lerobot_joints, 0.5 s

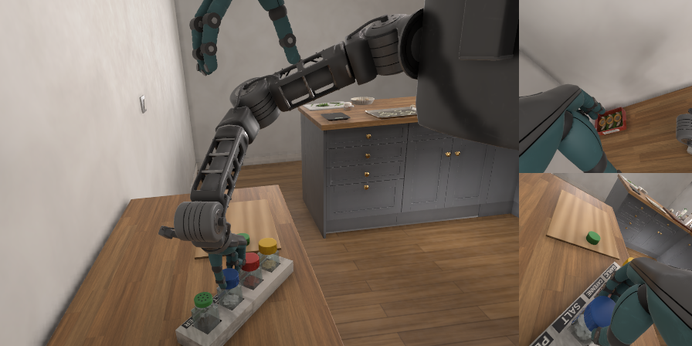R joints 65 40 -97 85 -104 103 7, 443 -294 104, 1 0 -100, -73 -69 0, 38, tips 14 21 124, 25 74 125, 6 74 125, -10 43 55. L joints 111 14 -78 102 76 -100 85, 455 -59 573, 0 0 -100, -100 0 0, 96, tips 15 12 123, 21 -106 124, 4 -106 125, -13 -107 122. Torso joints 573. Base. Camera 639 349 591, -39 -85 -35, -90 43 -6
{"right_j1.pos": 65.4, "right_j2.pos": 40.3, "right_j3.pos": -97.4, "right_j4.pos": 85.3, "right_j5.pos": -104.4, "right_j6.pos": 102.5, "right_j7.pos": 6.7, "right_grip.pos": 40, "right_thumb_x.pos": 13.6, "right_thumb_y.pos": 20.8, "right_thumb_z.pos": 124.2, "right_index_x.pos": 24.5, "right_index_y.pos": 74.2, "right_index_z.pos": 125.2, "right_middle_x.pos": 5.9, "right_middle_y.pos": 74.2, "right_middle_z.pos": 125.0, "right_ring_x.pos": -9.9, "right_ring_y.pos": 43.3, "right_ring_z.pos": 55.3, "left_j1.pos": 111.2, "left_j2.pos": 14.3, "left_j3.pos": -78.4, "left_j4.pos": 102.4, "left_j5.pos": 76.4, "left_j6.pos": -100.5, "left_j7.pos": 85.4, "left_grip.pos": 100, "left_thumb_x.pos": 15.1, "left_thumb_y.pos": 12.0, "left_thumb_z.pos": 123.1, "left_index_x.pos": 21.1, "left_index_y.pos": -105.7, "left_index_z.pos": 124.2, "left_middle_x.pos": 4.0, "left_middle_y.pos": -106.3, "left_middle_z.pos": 125.3, "left_ring_x.pos": -12.5, "left_ring_y.pos": -106.8, "left_ring_z.pos": 121.6, "t1.pos": 572.8, "forward.pos": 0.0, "left.pos": 0.0, "turn_left.pos": 0.0}

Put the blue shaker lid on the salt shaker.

{"right_j1.pos": 56.6, "right_j2.pos": 45.6, "right_j3.pos": -81.5, "right_j4.pos": 74.0, "right_j5.pos": -80.0, "right_j6.pos": 92.7, "right_j7.pos": 48.6, "right_grip.pos": 25, "right_thumb_x.pos": 18.3, "right_thumb_y.pos": 53.6, "right_thumb_z.pos": 113.2, "right_index_x.pos": 22.0, "right_index_y.pos": 55.2, "right_index_z.pos": 120.4, "right_middle_x.pos": 5.3, "right_middle_y.pos": 57.9, "right_middle_z.pos": 118.9, "right_ring_x.pos": -9.9, "right_ring_y.pos": 43.4, "right_ring_z.pos": 55.3, "left_j1.pos": 111.2, "left_j2.pos": 14.3, "left_j3.pos": -78.4, "left_j4.pos": 102.4, "left_j5.pos": 76.5, "left_j6.pos": -100.5, "left_j7.pos": 85.4, "left_grip.pos": 100, "left_thumb_x.pos": 15.1, "left_thumb_y.pos": 12.0, "left_thumb_z.pos": 123.1, "left_index_x.pos": 21.1, "left_index_y.pos": -105.7, "left_index_z.pos": 124.2, "left_middle_x.pos": 4.0, "left_middle_y.pos": -106.3, "left_middle_z.pos": 125.3, "left_ring_x.pos": -12.5, "left_ring_y.pos": -106.8, "left_ring_z.pos": 121.6, "t1.pos": 572.7, "forward.pos": 0.0, "left.pos": 0.1, "turn_left.pos": 0.0}
